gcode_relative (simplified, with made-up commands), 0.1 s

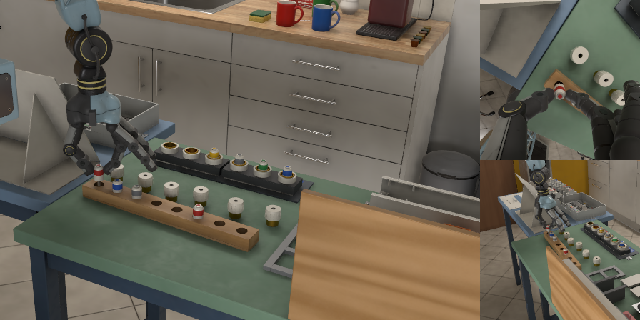R 604 141 77, 3 -3 -100, 64 -77 4, 17, tips 0 -22 176, 30 116 164, 0 19 178, -30 116 164. Camera -410 -792 742, 79 45 -43, 51 -86 5

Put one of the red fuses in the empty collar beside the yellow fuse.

G91 G1 X13.8 Y-4.0 Z9.9 A0.0 B-0.1 C2.2 S2.1
M100 (index) 0.0 -2.2 1.1
M100 (ring) 0.0 -2.2 1.1
